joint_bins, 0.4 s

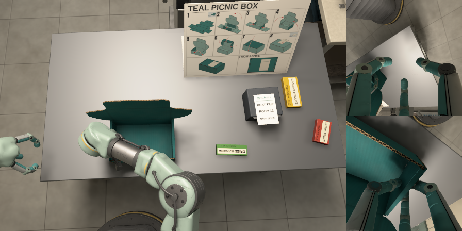R joints 103 13 -112 80 -100 81 132, 574 -33 61, 9 6 -99, 2 100 6, 5, tips 0 -15 145, 6 6 142, -6 6 143. L joints 106 42 -99 91 -101 100 107, 534 207 155, 0 -21 -98, 0 98 -21, 60, tips 0 38 147, 33 -19 147, -33 -19 147. Torso joints 334. Base. Camera 419 -253 1016, 25 -1 -97, -5 -100 0

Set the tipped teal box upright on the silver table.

125 152 128 135 129 121 109 0 128 128 128 128 128 128 128 128 128 128 128 128 128 128 128 128 109 128 128 128 128 128 128 128 128 128 128 128 128 128
